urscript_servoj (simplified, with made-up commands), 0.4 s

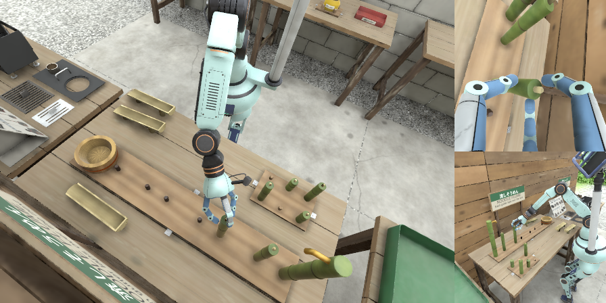R joints -11 34 97 90 22 -54, 637 221 219, 54 50 -68, 84 -41 37, 43, tips 0 -30 146, 25 14 146, -26 14 146. Torso joints 277. Base. Camera 828 215 891, -53 -9 -84, -34 94 11
servoj([-0.1837, 0.5847, 1.6869, 1.5702, 0.3827, -0.9436])
rq_move(177)
set_thumb([0.000, -0.030, 0.146])
set_index([0.025, 0.014, 0.146])
set_middle([-0.026, 0.014, 0.146])
set_torso([0.277])
set_base([0.000, 0.000, 0.0000])

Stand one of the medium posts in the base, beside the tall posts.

servoj([-0.1742, 0.5359, 1.7342, 1.5625, 0.3902, -0.9420])
rq_move(169)
set_thumb([0.000, -0.033, 0.146])
set_index([0.029, 0.017, 0.146])
set_middle([-0.028, 0.016, 0.146])
set_base([0.000, 0.000, -0.0001])
